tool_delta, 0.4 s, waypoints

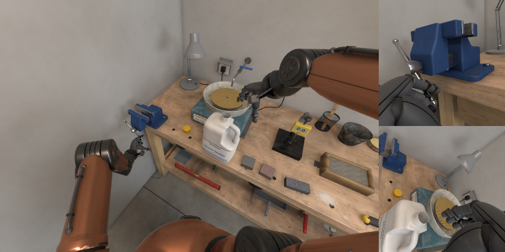R 182 335 379, 0 100 0, -23 0 97, 81, tips 13 -10 103, 18 89 104, 3 90 105, -11 90 102. L -253 749 550, 55 61 57, 51 29 -81, 61, tips 13 11 103, 13 -89 104, 5 -37 62, -9 -34 55. Camera 745, 0 74 67, 100 0 0

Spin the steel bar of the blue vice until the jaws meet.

R500500500 L456446499500500500499t500500500i501499499m500500501r500500500
